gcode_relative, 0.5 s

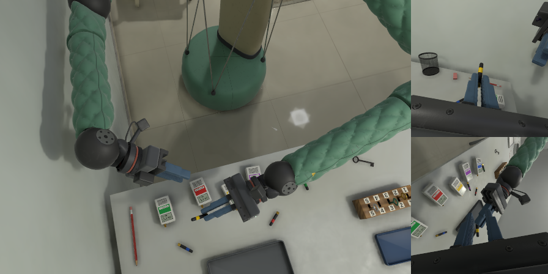R 780 431 239, -39 71 -59, -45 41 79, 22. L 804 535 181, 90 -42 -13, -44 -89 -10, 8. Camera 844 560 923, -25 -21 -95, -65 76 0

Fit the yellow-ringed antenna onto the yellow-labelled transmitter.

T1 G91 G1 X-2.1 Y22.9 Z-5.1
T2 G91 G1 X-46.6 Y-19.1 Z16.4 A2.5 B-2.0 C-23.4 S0.2
